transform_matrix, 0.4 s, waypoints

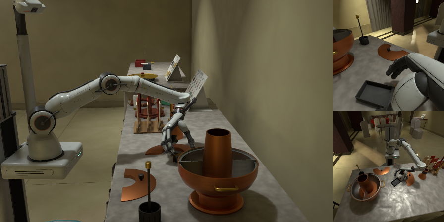R 715 79 67, 38 -49 -78, -79 -61 0, 100, tips 22 5 177, 34 127 178, 9 127 178, -14 57 94, -30 55 85. Base. Camera 724 -1454 688, -5 96 -27, 100 5 -1
matrix: 0.475 -0.794 0.379 0.715 -0.623 -0.608 -0.493 0.079 0.622 -0.003 -0.783 0.067; gripper: 0.100; thumb: 0.022 0.005 0.177; index: 0.034 0.127 0.178; middle: 0.009 0.127 0.178; ring: -0.014 0.057 0.094; little: -0.030 0.055 0.085
base: 0.000 0.000 0.000

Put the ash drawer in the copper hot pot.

matrix: 0.476 -0.796 0.375 0.714 -0.623 -0.606 -0.495 0.077 0.621 0.002 -0.784 0.057; gripper: 0.092; thumb: 0.022 0.009 0.177; index: 0.034 0.123 0.178; middle: 0.009 0.122 0.178; ring: -0.014 0.057 0.093; little: -0.030 0.056 0.085
